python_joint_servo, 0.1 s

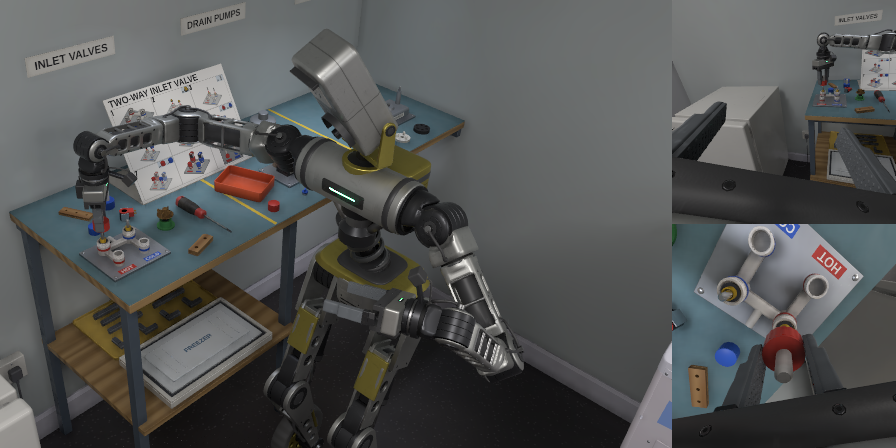R joints 55 79 -46 86 -97 99 -135, 401 -510 101, 0 0 -100, 66 75 0, 38. L joints 16 48 19 115 -55 75 -59, 388 229 304, 28 -96 -7, -91 -25 -34, 110. Torso joints 424. Base. Camera 1215 811 1154, -66 -49 -57, -64 76 8
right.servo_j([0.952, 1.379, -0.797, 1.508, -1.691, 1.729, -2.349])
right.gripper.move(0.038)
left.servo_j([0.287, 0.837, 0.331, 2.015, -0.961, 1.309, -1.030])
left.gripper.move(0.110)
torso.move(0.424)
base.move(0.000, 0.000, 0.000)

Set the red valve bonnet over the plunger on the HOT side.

right.servo_j([0.940, 1.376, -0.802, 1.506, -1.694, 1.713, -2.349])
right.gripper.move(0.028)
